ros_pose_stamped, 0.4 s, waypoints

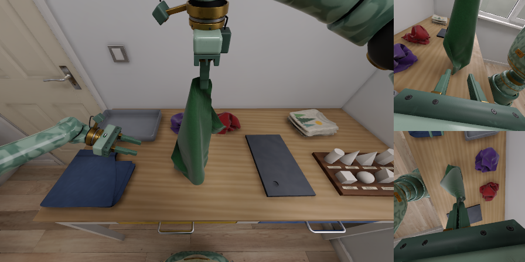R 473 -18 436, 14 0 -99, 99 0 14, 2. L 464 234 179, -2 -90 -43, -100 2 0, 39. Base. Head 0 46. Camera 146 0 597, 70 0 -72, 0 -100 0
right_pose: {position: {x: 0.4727, y: -0.0181, z: 0.4361}, orientation: {x: 0.705, y: 0.706, z: 0.050, w: 0.052}}
right_gripper: {position: 0.0020}
left_pose: {position: {x: 0.4641, y: 0.2340, z: 0.1793}, orientation: {x: 0.590, y: -0.604, z: 0.374, w: 0.383}}
left_gripper: {position: 0.0395}
base: {forward: 0.0000, left: 0.0000, turn_left: 0.000}
head: {pan: -0.001, tilt: 0.800}

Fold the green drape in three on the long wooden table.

right_pose: {position: {x: 0.4733, y: -0.0173, z: 0.4394}, orientation: {x: 0.705, y: 0.705, z: 0.050, w: 0.052}}
right_gripper: {position: 0.0000}
left_pose: {position: {x: 0.4646, y: 0.2335, z: 0.1804}, orientation: {x: 0.594, y: -0.597, z: 0.378, w: 0.386}}
base: {forward: 0.0000, left: -0.0001, turn_left: 0.000}
